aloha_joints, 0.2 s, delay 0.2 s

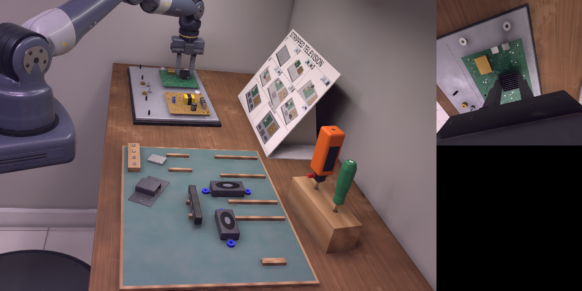R joints -26 74 28 0 78 135, 658 293 59, 0 0 -100, 95 -32 0, 35. Torso joints 523. Base. Camera -112 -1053 635, 51 71 -48, 85 -51 14
[-0.455, 1.298, 0.488, 0.000, 1.355, 2.354, 0.32, 0.523, 0.000, 0.000, 0.000]

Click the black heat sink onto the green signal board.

[-0.453, 1.302, 0.490, 0.000, 1.348, 2.352, 0.00, 0.523, 0.000, 0.000, 0.000]
